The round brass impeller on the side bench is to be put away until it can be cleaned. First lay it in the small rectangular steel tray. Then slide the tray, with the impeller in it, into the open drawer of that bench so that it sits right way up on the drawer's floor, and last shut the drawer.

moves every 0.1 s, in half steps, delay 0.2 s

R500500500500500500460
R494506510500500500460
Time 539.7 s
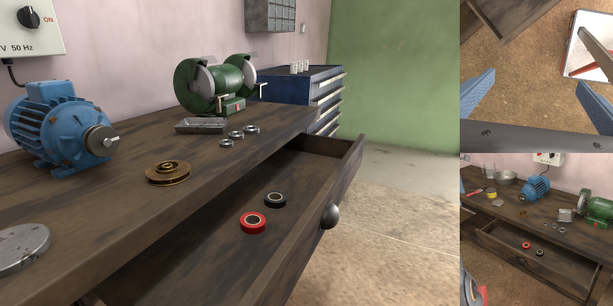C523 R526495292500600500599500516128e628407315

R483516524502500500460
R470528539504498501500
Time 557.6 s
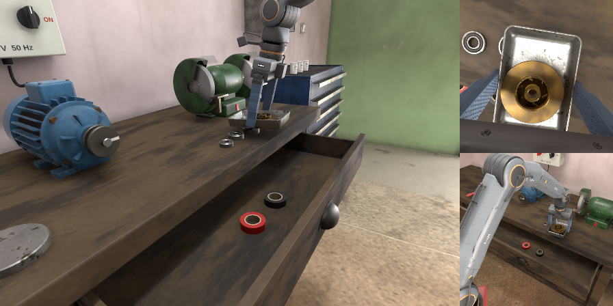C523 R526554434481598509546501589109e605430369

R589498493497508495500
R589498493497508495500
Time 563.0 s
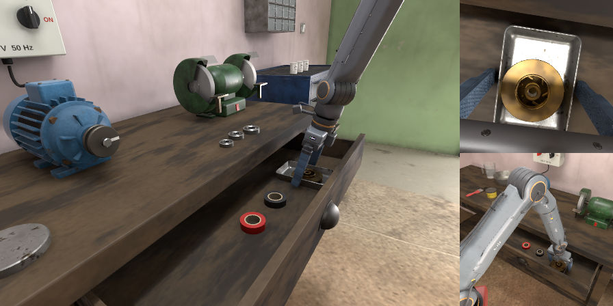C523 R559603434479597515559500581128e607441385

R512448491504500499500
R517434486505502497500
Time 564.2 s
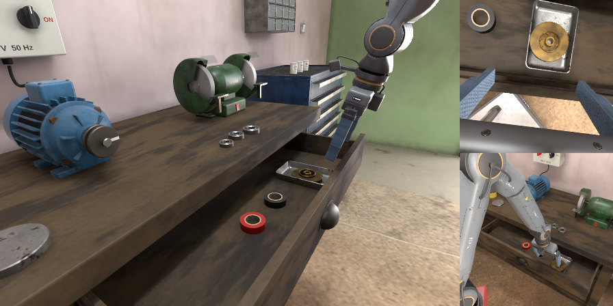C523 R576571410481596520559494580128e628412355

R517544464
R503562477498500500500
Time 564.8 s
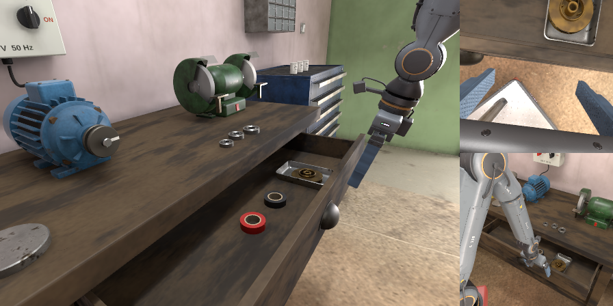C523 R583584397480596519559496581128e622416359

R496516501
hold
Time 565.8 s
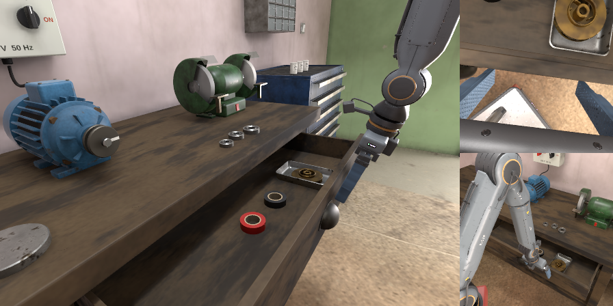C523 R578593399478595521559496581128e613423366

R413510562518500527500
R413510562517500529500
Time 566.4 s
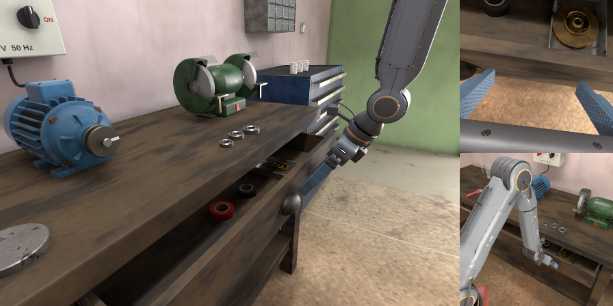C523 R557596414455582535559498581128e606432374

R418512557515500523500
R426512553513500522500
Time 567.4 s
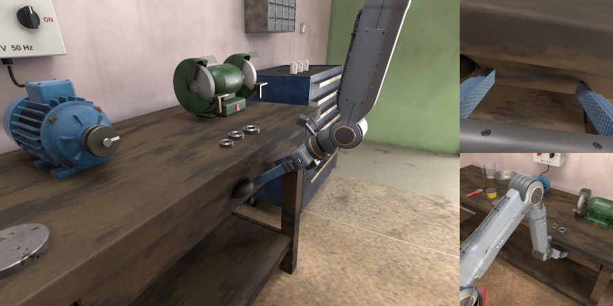C523 R529598434436562546559500581128e594452383

hold
R488502509
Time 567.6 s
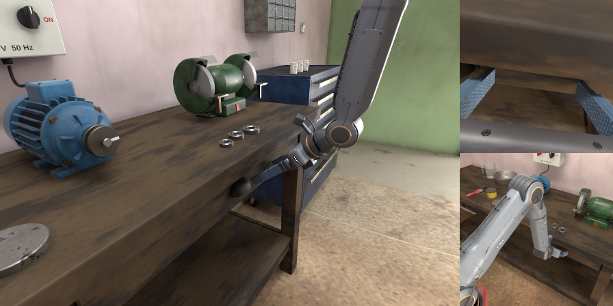C523 R528598435436562546559500581128e593452383

R484502512
R481502515
R477502515
R477502515
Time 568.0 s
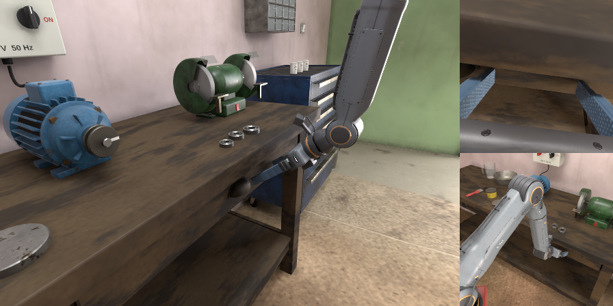C523 R528598435436562546559500581128e593452384

R477502515
R475502518
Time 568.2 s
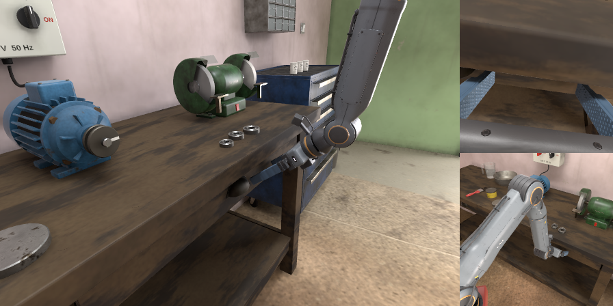C523 R527598436436562546559500581128e593453384

R498502500500500500500
hold
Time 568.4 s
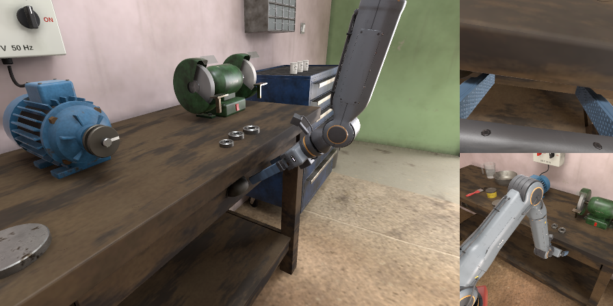C523 R527598436437562546559500581128e593453384

hold
hold
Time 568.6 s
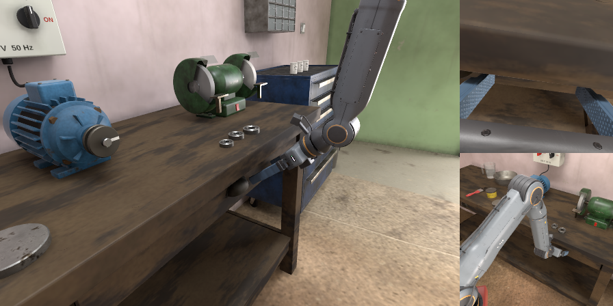C523 R527598436437562546559500581128e593452383

hold
hold
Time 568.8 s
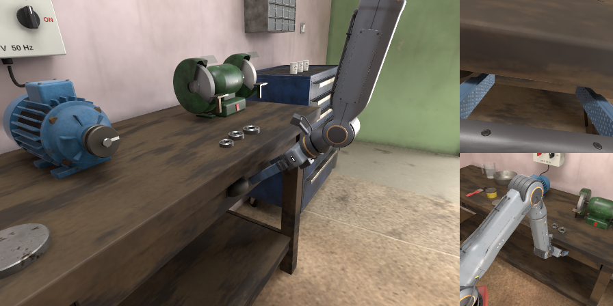C523 R527598436437562546559500581128e593452383

R513500493500500502500
R531500481
R551494464
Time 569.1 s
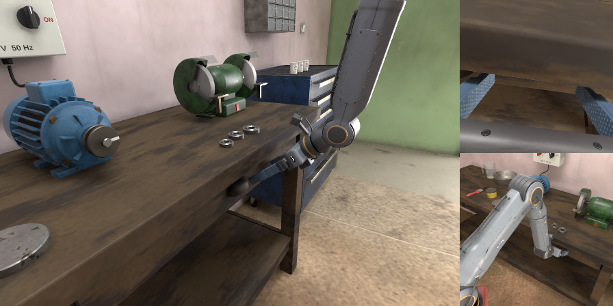C523 R527598436436562546559500581128e593453383

R564488455
R565480453
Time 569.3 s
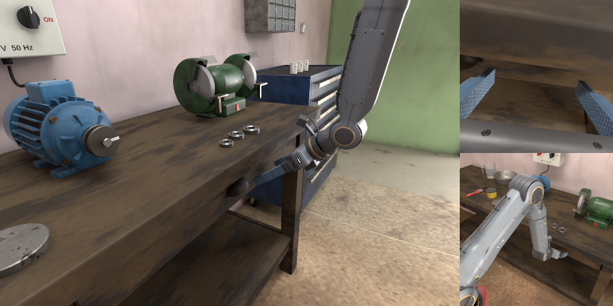C523 R531598433436561546559500581128e594452384

R558476458
R543478470
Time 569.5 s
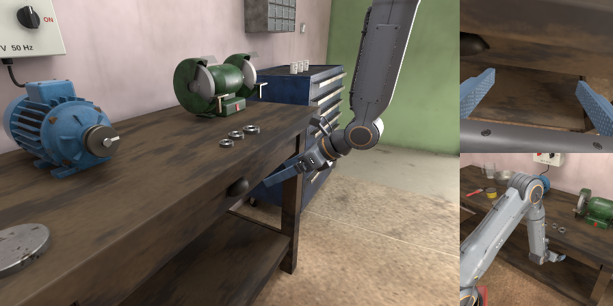C523 R539596428436561546559500581128e596449383

R527484482
R512492491
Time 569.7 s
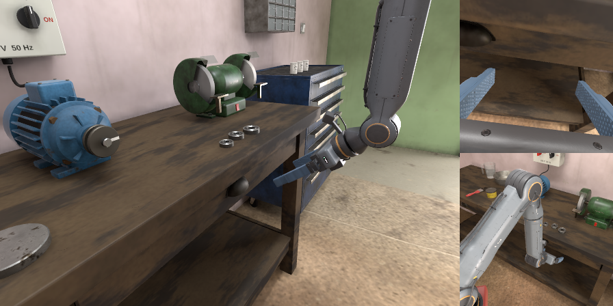C523 R544594423436561546559500581128e598446382

hold
R500500500
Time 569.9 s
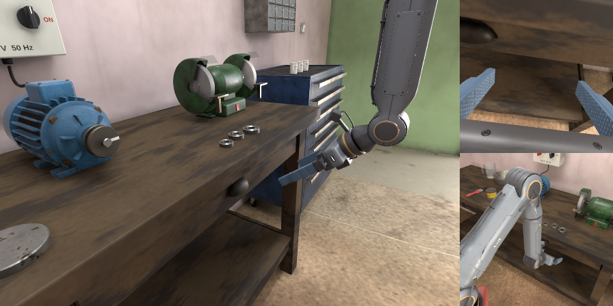C523 R547592421436561546559500581128e600444381

hold
hold
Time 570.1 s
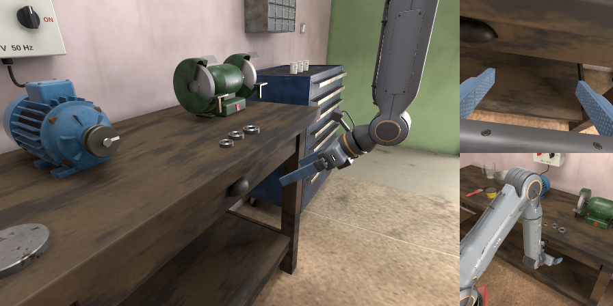C523 R547592421436561546559500581128e600443381

hold
hold
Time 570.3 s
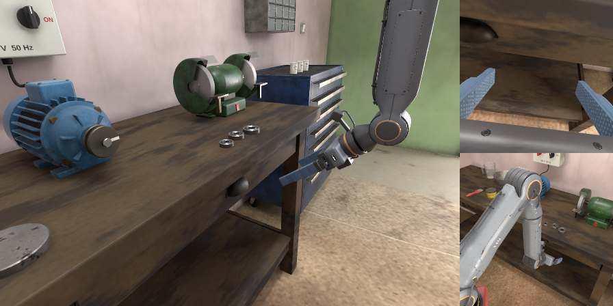C523 R547592421436561546559500581128e600443381

hold
hold
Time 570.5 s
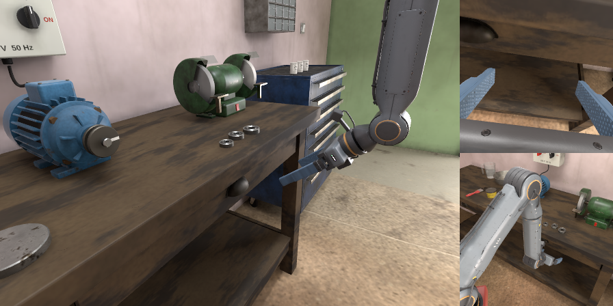C523 R547592421436561546559500581128e600443381

hold
hold
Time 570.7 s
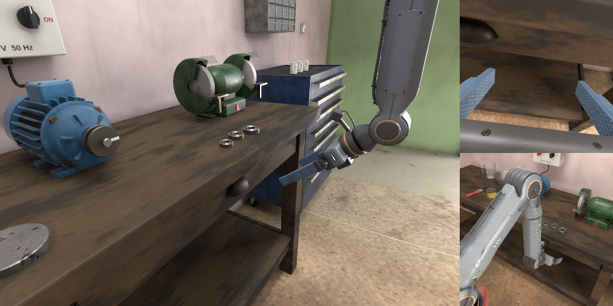C523 R547592421436561546559500581128e600443381

done
